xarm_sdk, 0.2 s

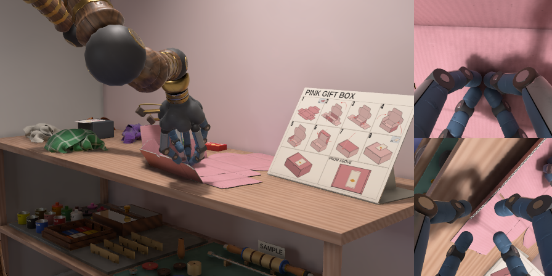R 496 -184 97, 36 31 -88, 92 1 39, 51, tips 0 -35 179, 35 0 179, 0 35 178, -35 0 179. L 619 27 23, 0 -26 -97, -72 67 -18, 12, tips 0 15 178, 16 0 179, 0 -16 179, -15 0 178. Base. Camera -323 -1514 373, 55 82 -15, 83 -55 0
right.set_servo_cartesian([495.8, -184.3, 96.5, 156.3, -16.5, 98.0])
right.set_gripper_position(221)
right.move_thumb(0.0, -35.3, 179.1)
right.move_index(35.1, 0.0, 178.8)
right.move_middle(0.0, 35.1, 178.4)
right.move_ring(-35.0, -0.1, 178.7)
left.set_servo_cartesian([618.8, 26.9, 23.3, -169.4, -10.4, -135.2])
left.set_gripper_position(51)
left.move_thumb(0.0, 15.0, 177.8)
left.move_index(16.0, -0.2, 178.9)
left.move_middle(-0.2, -16.4, 178.9)
left.move_ring(-15.3, 0.5, 178.2)
base.move(0.0, 0.0, 0.0)

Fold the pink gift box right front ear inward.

right.set_servo_cartesian([495.9, -184.3, 96.4, 156.3, -16.5, 98.0])
right.move_thumb(0.0, -35.2, 179.1)
right.move_index(35.2, 0.1, 178.7)
right.move_middle(0.0, 35.2, 178.4)
right.move_ring(-35.1, -0.1, 178.7)
left.set_servo_cartesian([617.7, 27.3, 10.8, -169.2, -10.5, -135.2])
left.set_gripper_position(90)
left.move_thumb(0.0, 24.0, 182.8)
left.move_index(16.7, -0.3, 179.4)
left.move_middle(-0.2, -17.1, 179.4)
left.move_ring(-20.4, 1.1, 181.0)
